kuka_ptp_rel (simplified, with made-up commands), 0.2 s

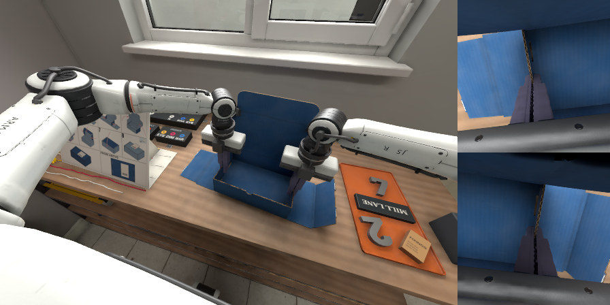R joints 89 24 -98 91 -91 82 -107, 472 -85 815, 0 0 -100, -9 -100 0, 2. L joints 92 34 -103 92 92 -78 53, 491 158 815, 0 0 -100, -8 -100 0, 2. Torso joints 302. Base. Camera 145 25 1273, 67 22 -71, 32 -95 0

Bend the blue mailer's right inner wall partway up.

R: PTP_REL {A1 -0.55, A2 -0.04, A3 -0.36, A4 -0.04, A5 -0.56, A6 -0.59, A7 0.09}
R: GRIP(0.0)
L: PTP_REL {A1 0.11, A2 0.04, A3 -0.38, A4 0.14, A5 0.02, A6 0.34, A7 0.08}
L: GRIP(0.0)
SET_torso({t1 6.4})
